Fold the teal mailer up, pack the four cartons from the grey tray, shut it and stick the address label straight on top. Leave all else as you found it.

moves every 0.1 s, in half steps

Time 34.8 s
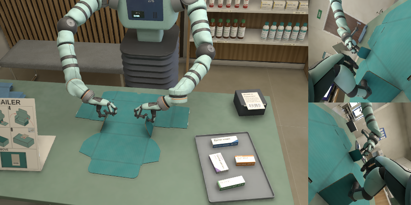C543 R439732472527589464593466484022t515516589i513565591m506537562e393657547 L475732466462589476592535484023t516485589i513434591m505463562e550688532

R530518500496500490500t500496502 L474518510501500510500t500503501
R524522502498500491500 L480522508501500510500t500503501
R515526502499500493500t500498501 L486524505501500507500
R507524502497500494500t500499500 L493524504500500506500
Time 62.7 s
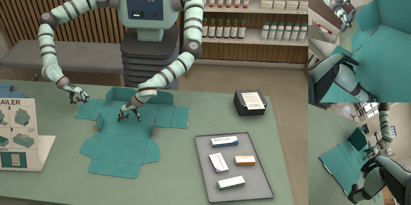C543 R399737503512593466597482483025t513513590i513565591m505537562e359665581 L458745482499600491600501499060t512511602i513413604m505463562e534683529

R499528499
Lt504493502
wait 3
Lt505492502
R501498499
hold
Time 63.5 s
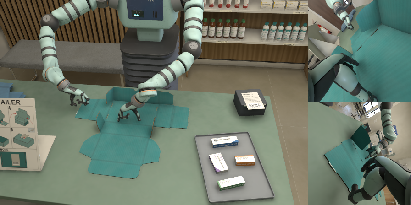C543 R398741503511593466597482483025t513513590i513566591m505537562e359667581 L458745482499600491600501499060t512512602i513414605m505463562e534683529

R501498499
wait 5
R501512501499500493500 Lt504493501
R501524501498500486500
R501526501
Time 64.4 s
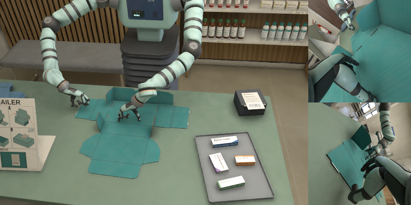C543 R399744504516592465596477483025t513513590i513566591m505537562e360671581 L458745482499600491600501499060t512511602i513414604m505463562e534683529

R501524499 Lt505494501
R503516497
R504506499500500500500
R509506498
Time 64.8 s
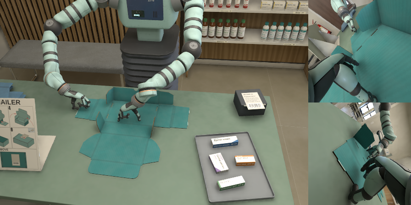C543 R399747504517592465596476483025t513513590i513566591m505537562e361674581 L458745482499600491600501499060t512511602i513414604m505463562e534683529

R514504495
R517504495
R513504496t502499500
R513506496t502500500
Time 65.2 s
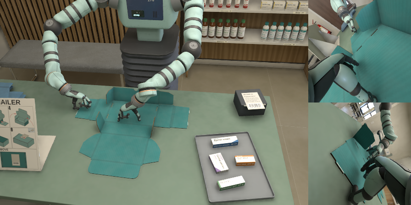C543 R400746503516592465596477483027t512512591i513566591m505537562e362673580 L458745482499600491600501499060t512511602i513414604m505463562e534683529

Rt502501500
Rt503502500
hold
hold
Rt503503500
hold
Rt503504499 Lt505495501
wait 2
Rt503504499 Li503512503
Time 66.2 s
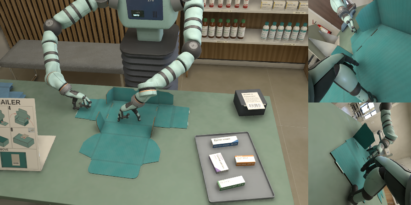C543 R400746503516592465596477483026t513512590i513566591m505537562e362673580 L458745482499600491600501499060t512511602i513414605m505463562e534683529

Rt503504499
hold
Rt503504499
Rt503505499
hold
hold
Rt504505499
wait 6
R513504499
R514498501500500492500
R514488503499500484500t504506499
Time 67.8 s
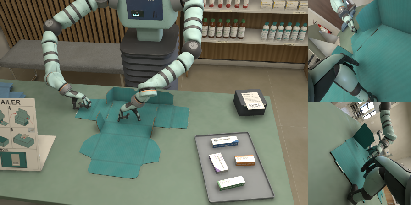C543 R400746503518592465595475483026t514512591i513566591m505537562e362674581 L458745482499600491600501500060t512511602i513414605m505463562e535683529

R514478503497500479500 Li502512502
R511472500495500477500
R514466498497500476500
R519462497497500476500t503507497 Li501511502
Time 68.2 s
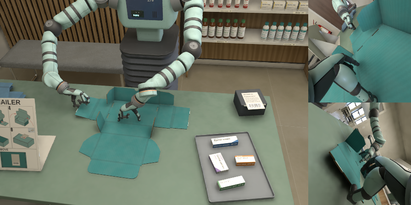C543 R401740503531587462591461484027t515512591i513566591m505537562e361675583 L458745482498600491600502499060t513511602i514415605m505463562e535683529

R526462495497500479500
R534466496498500483500
R541472495
R536482494
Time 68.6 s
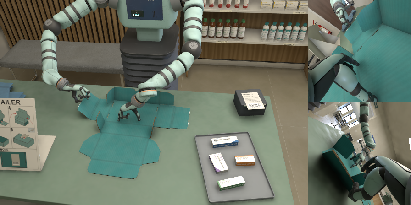C543 R405733503540583461586451485022t514517589i513566591m505537562e360675584 L458745482498600491600502499059t512511602i513416605m505463562e535683529

R499508499501500501500t504500501
R460536504501500504500t504498501
R460554504501500507500t502497502 Li501511502
R482558501502500509500t499497502
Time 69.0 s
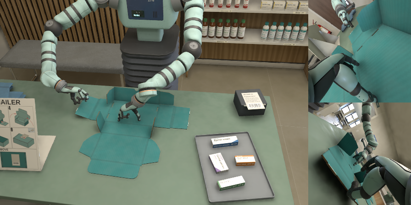C543 R401738503538584462587454485022t518517589i513566591m505537562e361677584 L458745482498600491600502499059t512511602i513415605m505463562e534683529

R509534498t496497501
R524502494t496497501
R531478493500502506500t497498500
R531460493500500508500
